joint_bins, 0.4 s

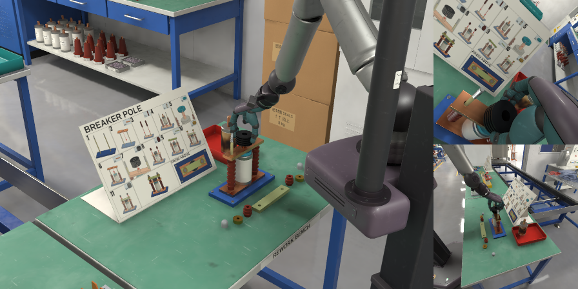R joints -9 47 -5 109 -51 -18 36, 557 102 987, 0 0 -100, 91 42 0, 46, tips 16 14 125, 24 76 125, 6 75 126, -11 43 56, -22 42 51. Torso joints 857. Camera -733 795 1756, 80 -37 -48, -42 -91 1

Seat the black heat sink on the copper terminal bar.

125 134 124 126 135 123 123 87 127 111 131 129 136 130 128 137 131 128 128 128 128 128 128 128
